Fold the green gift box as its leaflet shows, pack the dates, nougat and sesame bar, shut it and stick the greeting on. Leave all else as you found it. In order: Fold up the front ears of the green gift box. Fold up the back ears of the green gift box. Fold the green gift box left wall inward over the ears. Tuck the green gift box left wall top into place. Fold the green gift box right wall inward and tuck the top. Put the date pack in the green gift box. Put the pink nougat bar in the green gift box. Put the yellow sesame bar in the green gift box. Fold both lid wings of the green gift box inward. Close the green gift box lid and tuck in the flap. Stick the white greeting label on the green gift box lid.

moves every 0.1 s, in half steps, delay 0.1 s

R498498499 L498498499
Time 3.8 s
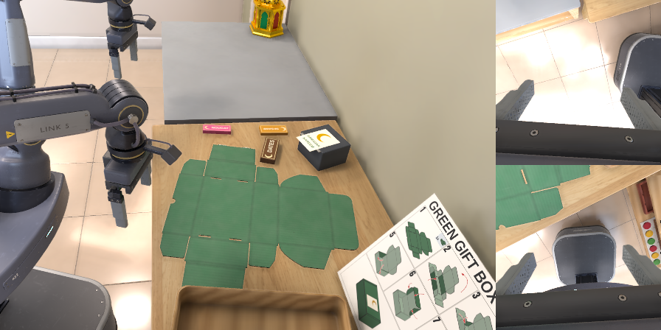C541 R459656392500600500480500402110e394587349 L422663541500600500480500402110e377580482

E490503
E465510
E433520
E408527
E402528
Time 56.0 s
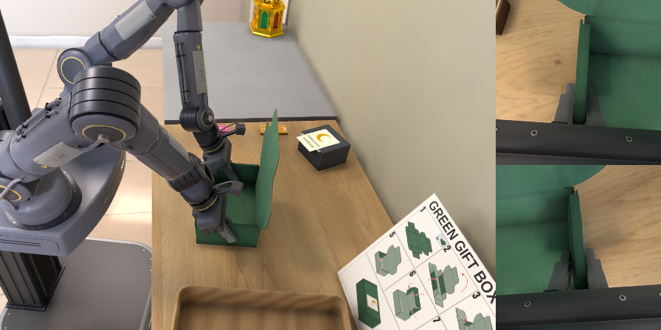C541 R511701412550587500497502400016e458585375 L513705467550587499497500400009e470587506

hold
hold
hold
hold
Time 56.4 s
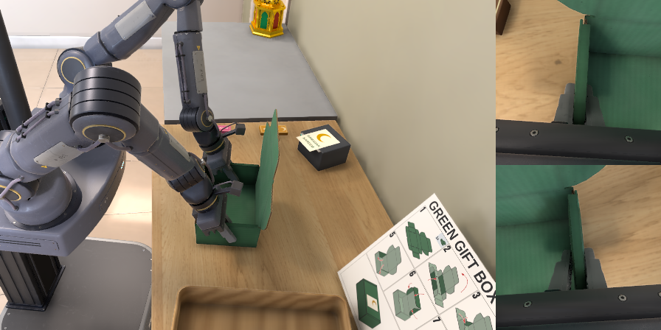C541 R512701412550587500497502400015e458585375 L513705467550587499497500400009e470587506

hold
hold
hold
hold
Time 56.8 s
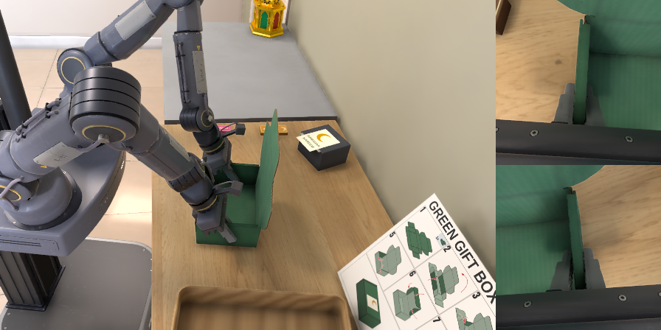C541 R512701412550586500497501400012e458585375 L513705467550587499497500400009e470587506

hold
hold
hold
hold
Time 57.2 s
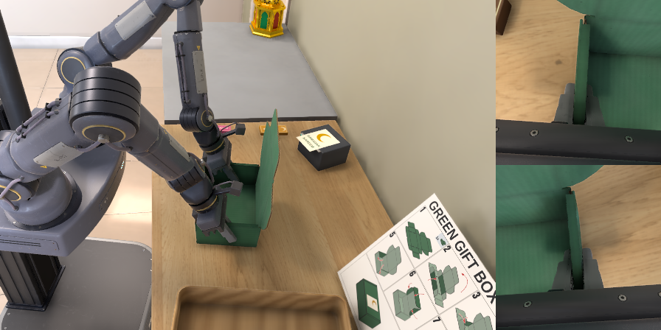C541 R512701411550586499497501400010e458585375 L513705467550587499497500400009e470587506

R502500500498502500497 L498500500500504500508
R504502500498500500500
R506506500498498500500
R504516502 L500500500500500498500
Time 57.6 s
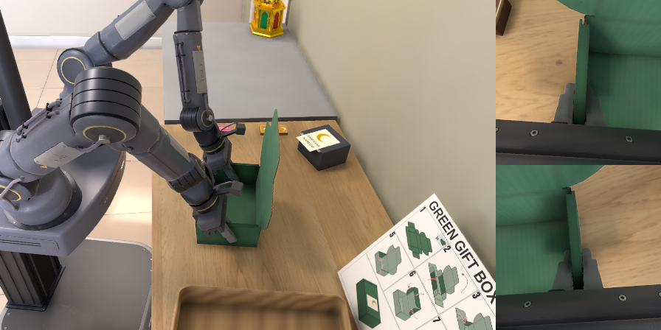C541 R512701411550586499498500400009e459586375 L513705467550587499497501400010e470587506

R502528500500500500500 L504502500500498498508
R502538500 L504508500
R502544500500502502508 L504514500
R502548500 L504522500
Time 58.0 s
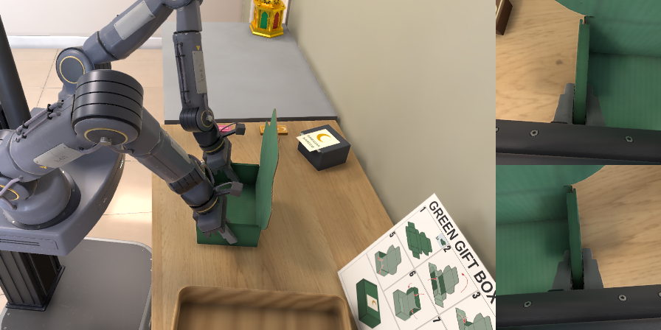C541 R512704411550586499499500400010e460587375 L513705467550587499498501400010e471587506

R504532500500502500510 L504526500498500498510
R506532500500502498503 L504526500498500498503
R506530500500502496497 L506526502
R508530500
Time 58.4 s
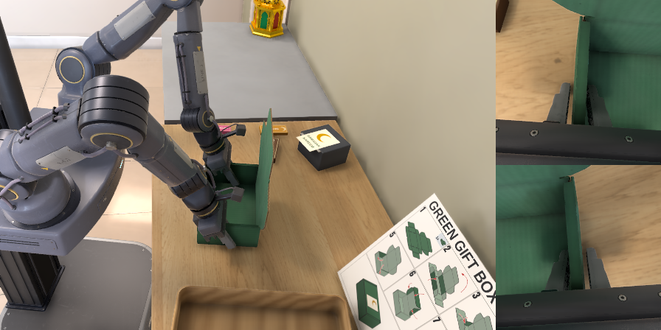C541 R511706411548588500499501400020e462589375 L512706467548587498498499400020e471588506

R508530500
R508532498 L508526504504498494500
R508532498498502492497
L508528504
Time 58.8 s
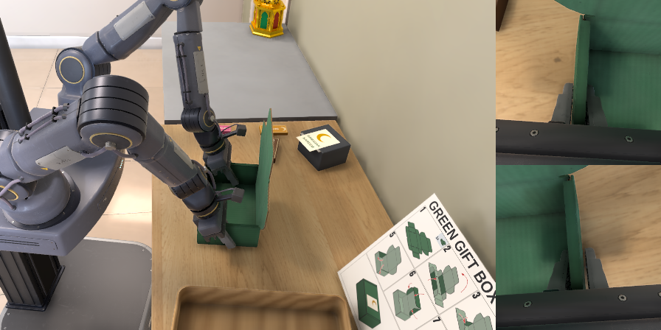C541 R511706412547588501499501400017e462589375 L512706467547588498498499400013e471588506

R508532498
R508532498498502494496
R508532498498502494510 L508526504504498492511
R508522498 L508518504
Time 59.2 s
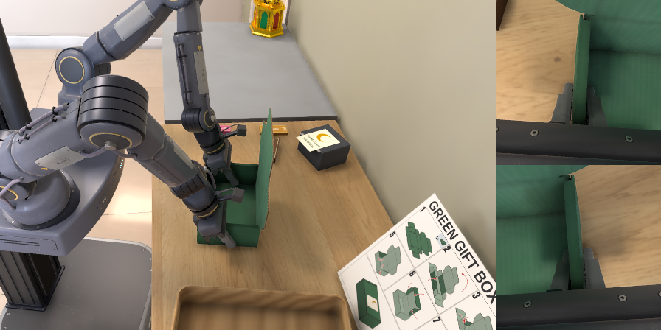C541 R511706412547588501499501400013e462589375 L512706467547588498498499400013e471588506

R508512498 L508510504
R508502498 L508502504
R508494498 L506494502
R506494500 L506494502
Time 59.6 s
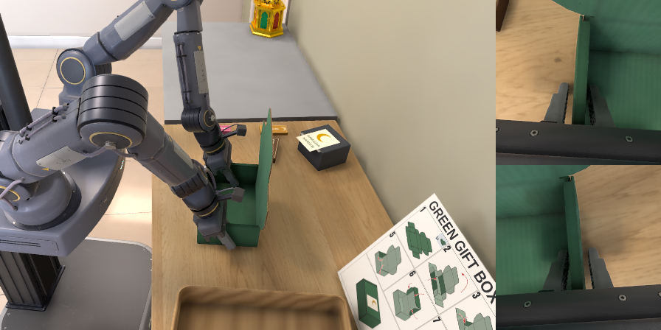C541 R511705412547588500499501400024e461589375 L512706467548588499498500400024e470587506

R504498500 L504498502500500494500
L502500502
hold
hold
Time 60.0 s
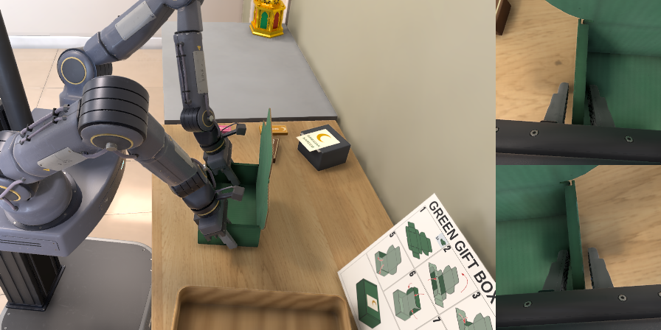C541 R512705411549587499498500400024e461589374 L513705467550587499498500400024e470587506

hold
R496482498498498508500 L496480502501498510500
R494460498499498518500e471460514 L492458502501498520500e469464510
R494444502499498522500e465466492 L490442499499498524500e468470536
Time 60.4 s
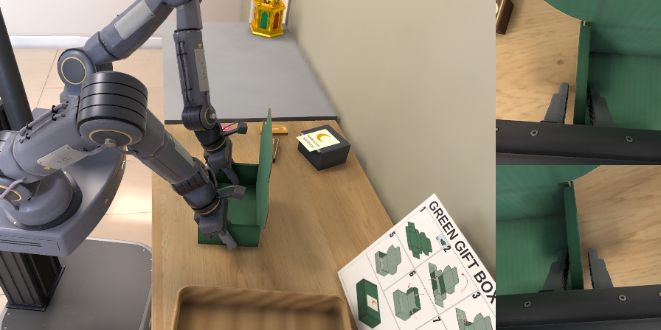C541 R512703411546589499499499400024e460587375 L513703467546589500499501400024e469586506

R492446502501500526500e472488464 L486444499499498526500e481490557
R486440495500498532500e473498451 L486438507502502530500e484498565
R475420487500498540500e467492456 L485422517502512538500e478496563
R456424468502496538500 L490430543504536536538
